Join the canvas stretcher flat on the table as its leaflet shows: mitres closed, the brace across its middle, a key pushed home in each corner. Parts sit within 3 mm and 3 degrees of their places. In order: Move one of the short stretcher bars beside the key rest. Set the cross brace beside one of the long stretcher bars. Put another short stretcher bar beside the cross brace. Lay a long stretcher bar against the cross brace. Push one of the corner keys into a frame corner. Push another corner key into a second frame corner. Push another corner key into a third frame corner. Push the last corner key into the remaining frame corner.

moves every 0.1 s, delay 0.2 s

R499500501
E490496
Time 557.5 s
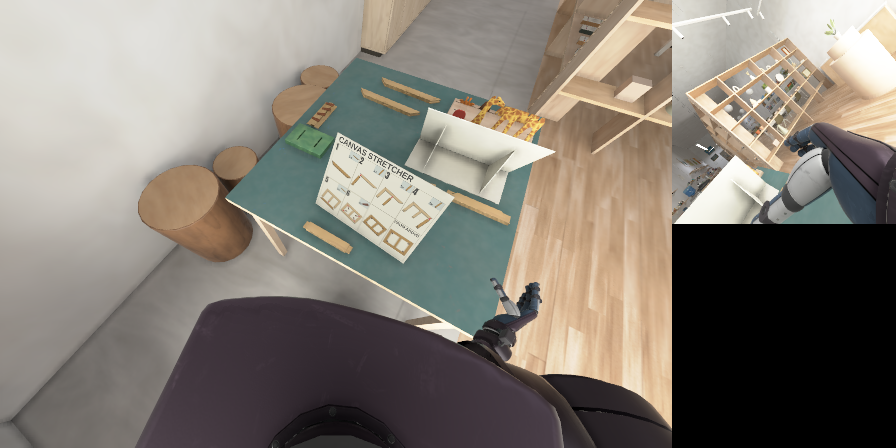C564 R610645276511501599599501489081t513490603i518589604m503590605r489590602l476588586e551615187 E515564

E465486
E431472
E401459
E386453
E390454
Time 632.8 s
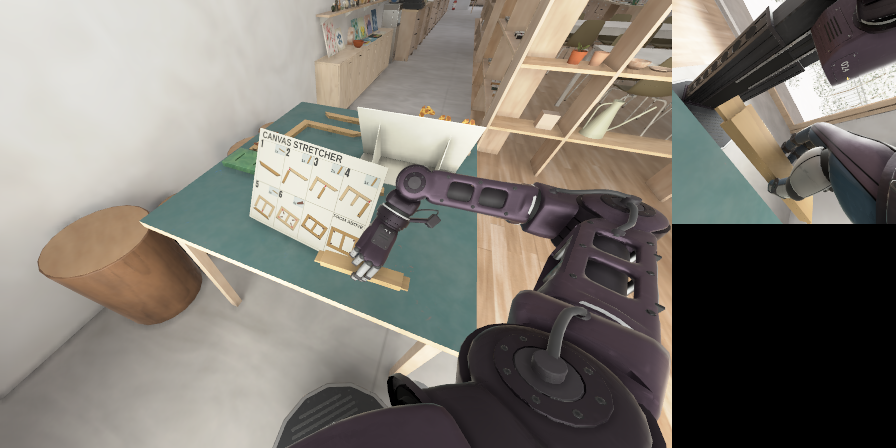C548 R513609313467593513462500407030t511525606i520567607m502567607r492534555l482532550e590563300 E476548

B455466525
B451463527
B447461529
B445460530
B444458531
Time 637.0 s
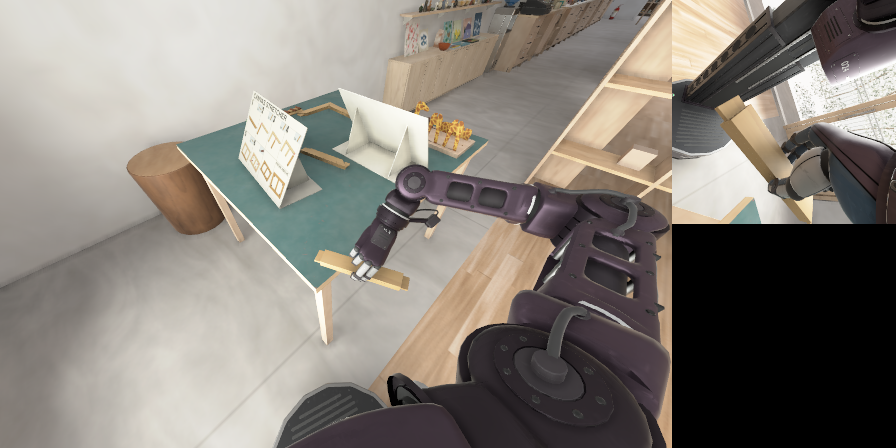C548 R513609313467593513462500407030t511525606i520567607m502567607r492534555l482532550e590563299 E476548

B508464501
B509462500
B509460500
B509457501
B510456501
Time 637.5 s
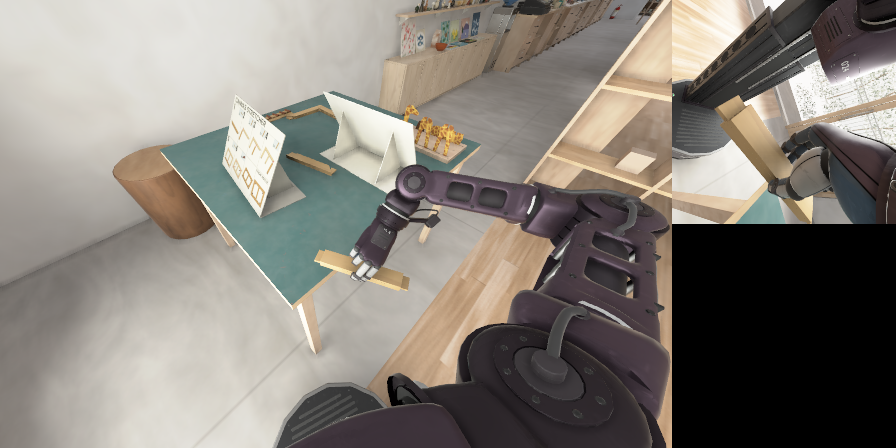C548 R513609313467593513462500407030t511525606i520567607m502567607r492534555l482532550e589563298 E476548

B511454500
B511451500
B511450501
B511449501
B512447501
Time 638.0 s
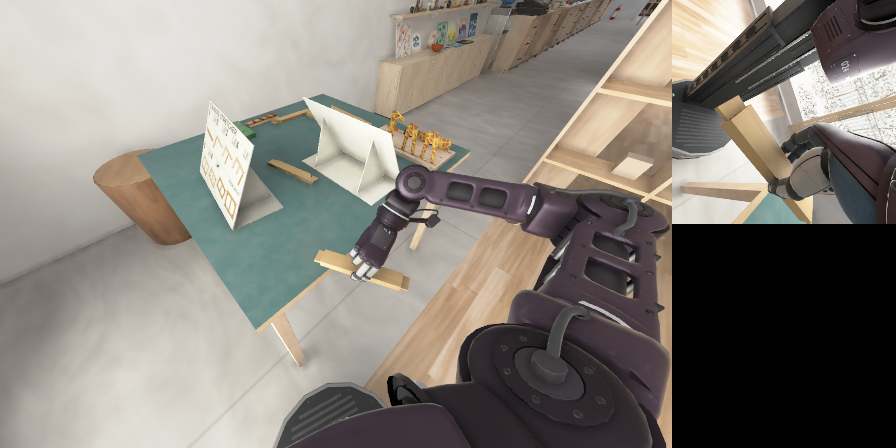C548 R513609313467593513462500407030t511525606i520567607m502567607r492534555l482532550e589563298 E476548

B512445501
B512444500
B513443500
B514441501
B514440501
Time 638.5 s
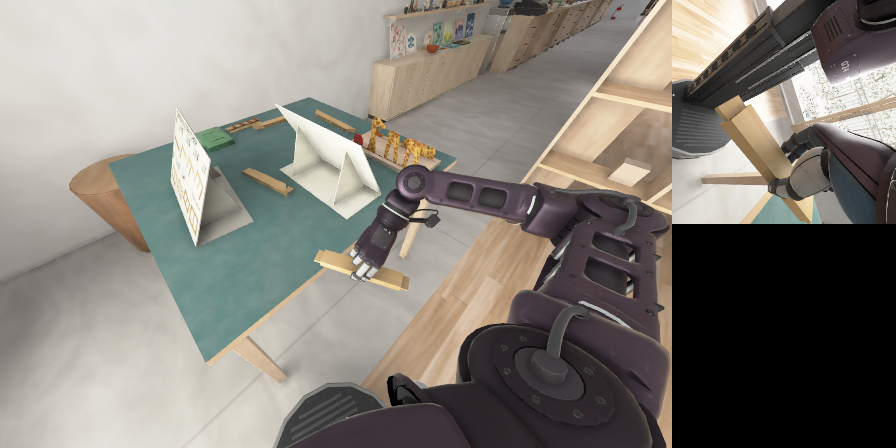C548 R513609313467593513462500407030t511525606i520567607m502567607r492534555l482532550e588563297 E476548

B513440501
B513438501
B514437501
B515436500
B514436500
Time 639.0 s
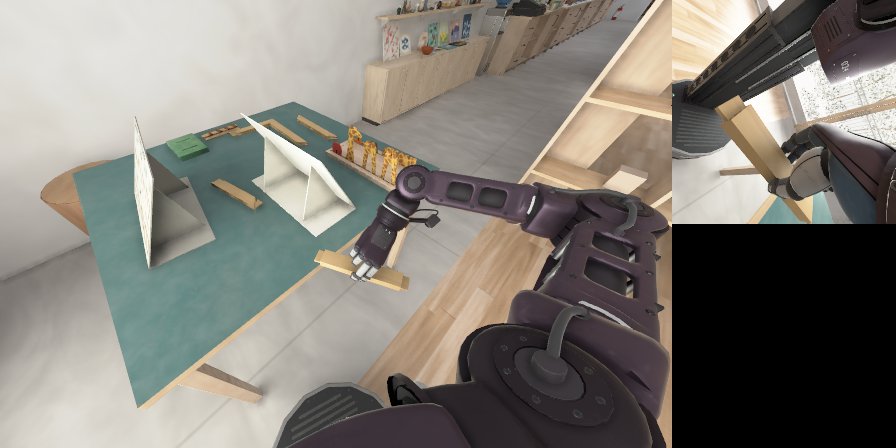C548 R513609313467593513462500408030t511525606i520567607m502567607r492534555l482532550e588563297 E476548

B514435501
B515435501
B515434501
B515435501
B515434501
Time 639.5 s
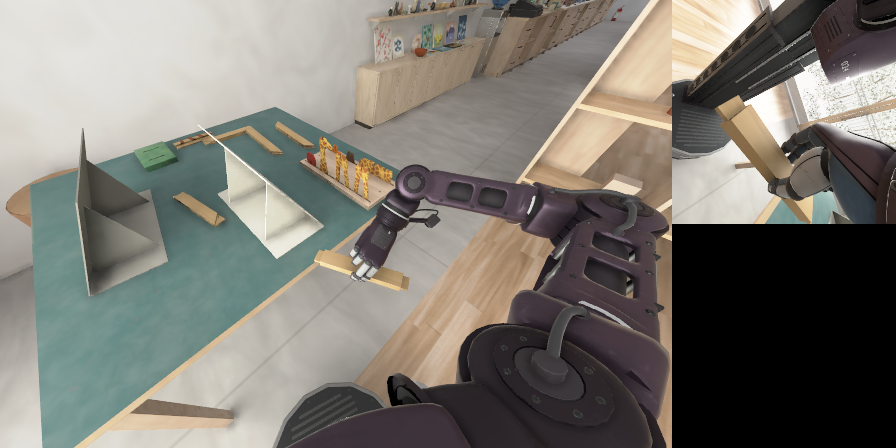C548 R513609313467593513462500408030t511525606i520567607m502567607r492534555l482532550e588563298 E476548

B514434500
B514434501
B515434501
B515434501
B515435501
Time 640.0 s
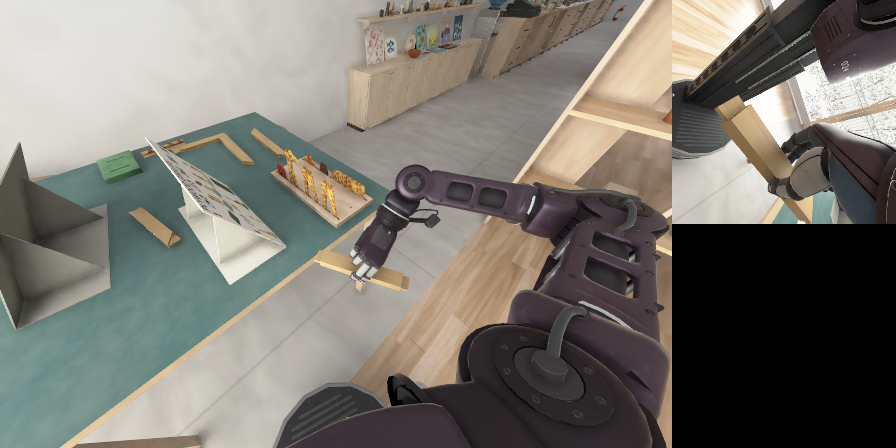C548 R513609313467593513462500407030t511525606i520567607m502567607r492534555l482532550e588563297 E476548

B514436501
B514435500
B514436500
B514438501
B514438501
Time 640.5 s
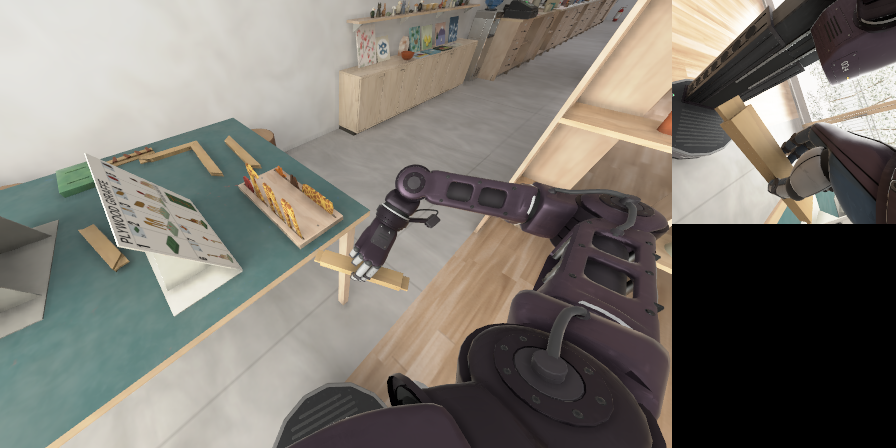C548 R513609313467593513462500407030t511525606i520567607m502567607r492534555l482532550e588563297 E476548

B514439501
B514440501
B513442501
B513442500
B512445500
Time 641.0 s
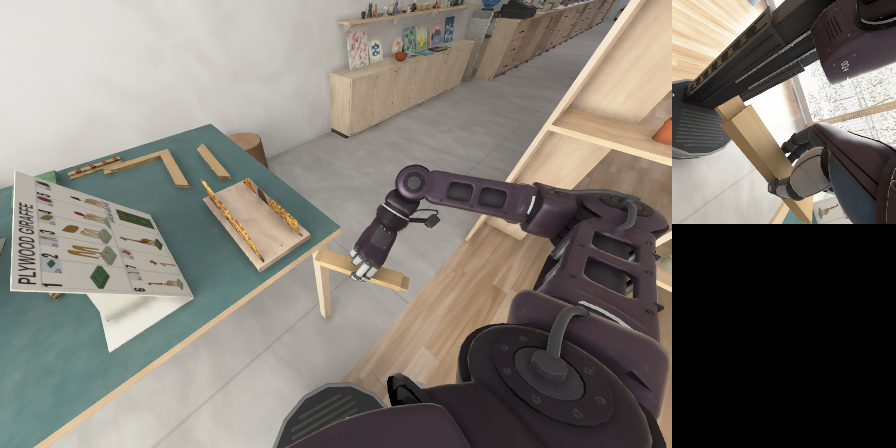C548 R513609313467593513462500407030t511525606i520567607m502567607r492534555l482532550e588563297 E476548

B512445501
B512447501
B512449501
B511450500
B510453500
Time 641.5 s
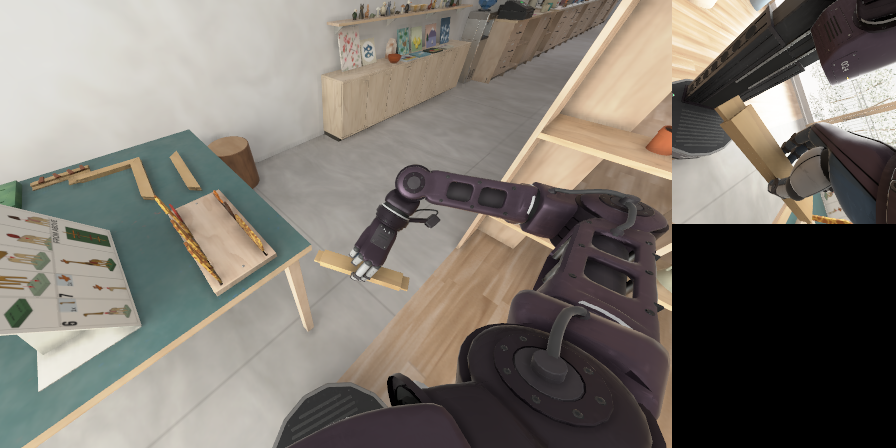C548 R513609313467593513462500407030t511525606i520567607m502567607r492534555l482532550e588563298 E476548

B510454501
B510456501
B510457500
B509460500
B508462501
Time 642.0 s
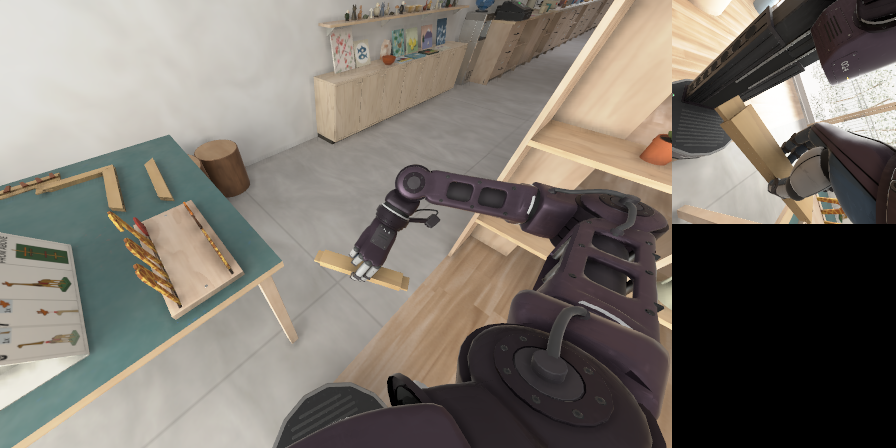C548 R513609313467593513462500407030t511525606i520567607m502567607r492534555l482532550e589563298 E476548

B508464501
B508466500
B507469500
B506471500
B506474501
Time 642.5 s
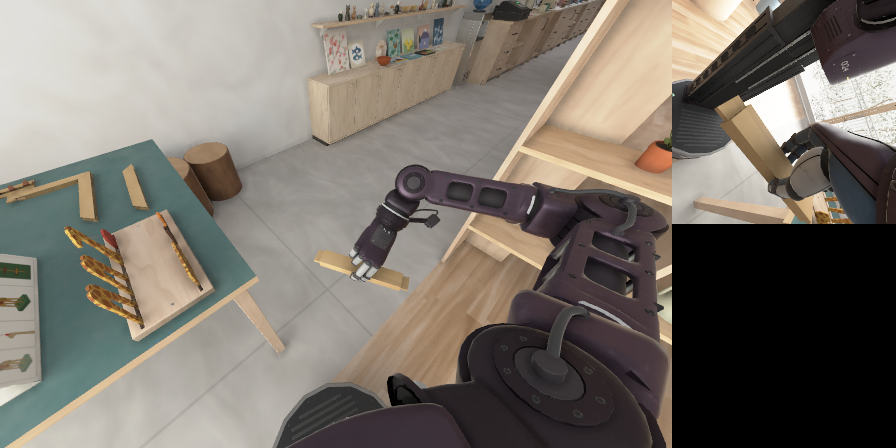C548 R513609313467593513462500407030t511525606i520567607m502567607r492534555l482532550e589563298 E476548

B506476501
B505478500
B504480500
B503483500
B503486500
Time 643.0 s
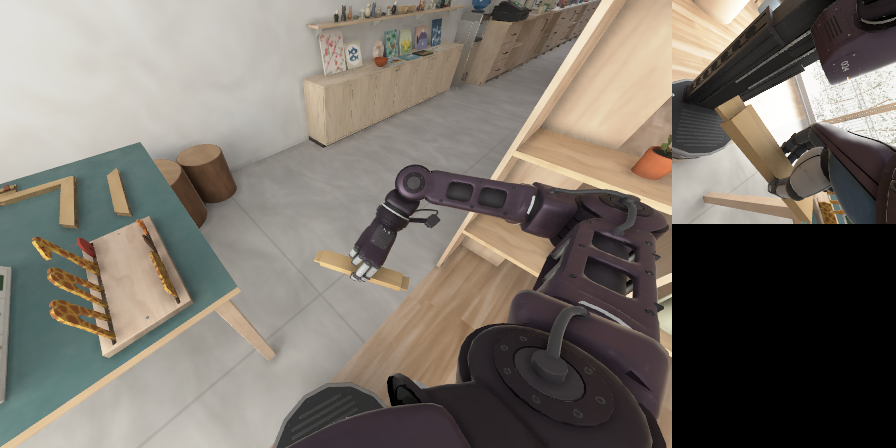C548 R513609313467593513462500407030t511525606i520567607m502567607r492534555l482532550e590563299 E476548

B503489500
B502492500
B501494500
B501496500
hold
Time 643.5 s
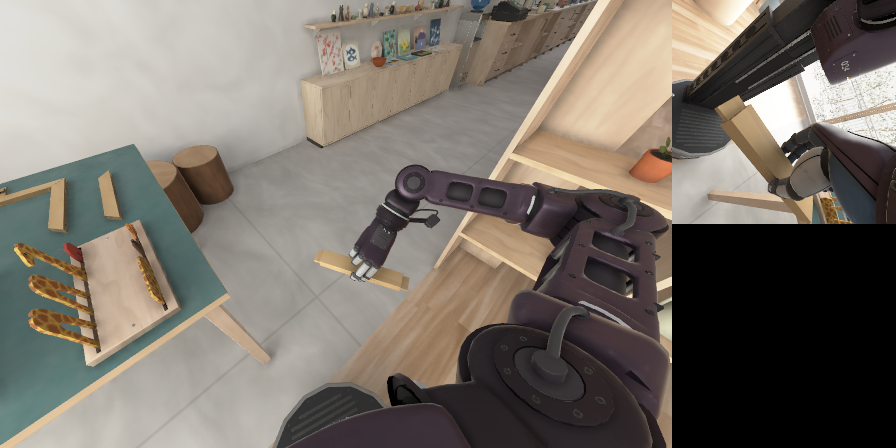C548 R513609313467593513462500407030t511525606i520567607m502567607r492534555l482532550e591563299 E476548

hold
hold
hold
hold
hold
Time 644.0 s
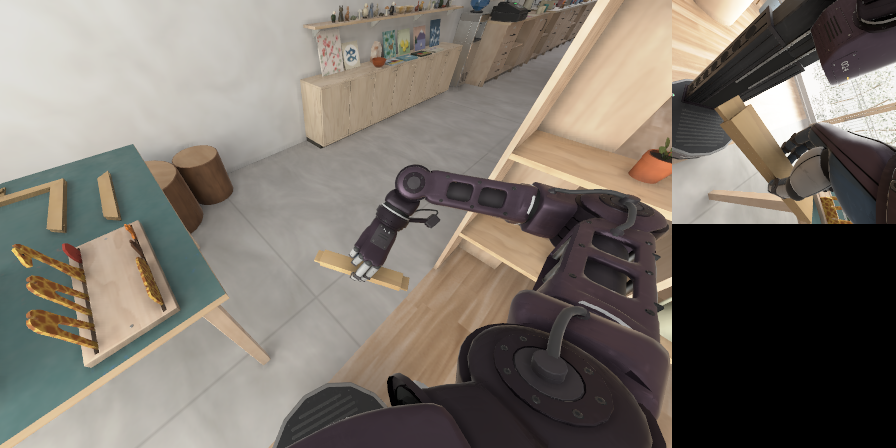C548 R513609313467593513462500407030t511525606i520567607m502567607r492534555l482532550e591563300 E476548

B501499501
B503496504
B505493509
B508490513
B510487517
B513484520
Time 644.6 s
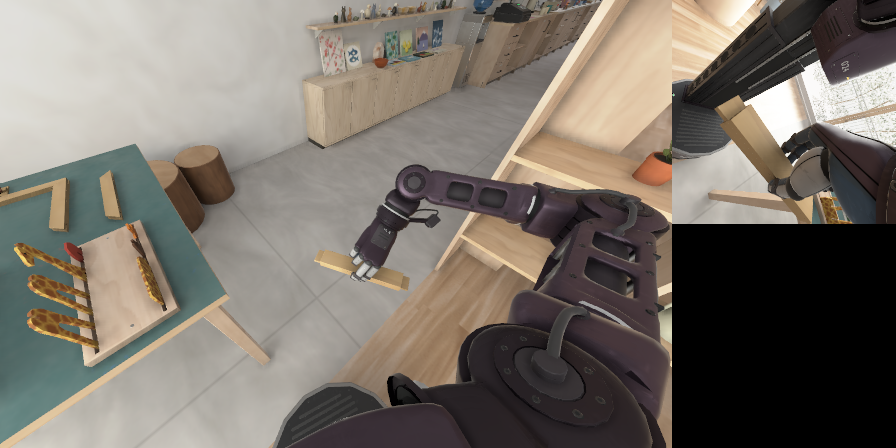C548 R513609313467593514462500407030t511525606i520567607m502567607r492534555l482532550e591563300 E476548

B516481524
B518477528
B520475532
B523472537
B525470539
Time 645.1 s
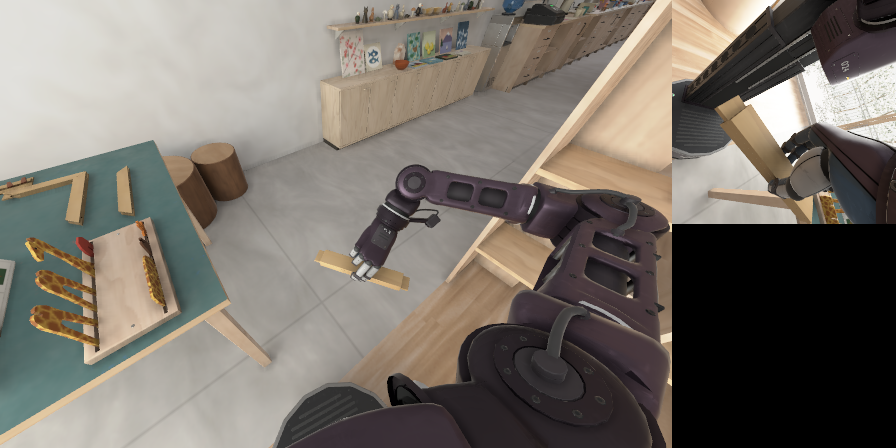C548 R513609313467593513462500408030t511525606i520567607m502567607r492534555l482532550e591563300 E476548

B528467543
B530464546
B532462549
B534460552
B536458555
